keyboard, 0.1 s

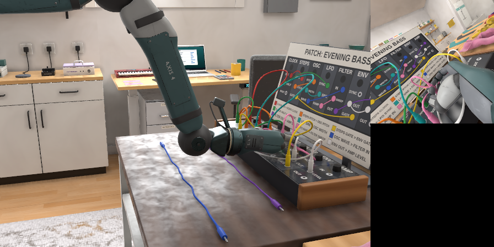R 241 283 858, 65 17 74, 75 0 -66, 0, tips 17 37 105, 19 56 107, 7 45 62. Camera 1188, 0 28 96, 100 1 0

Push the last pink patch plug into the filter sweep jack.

-
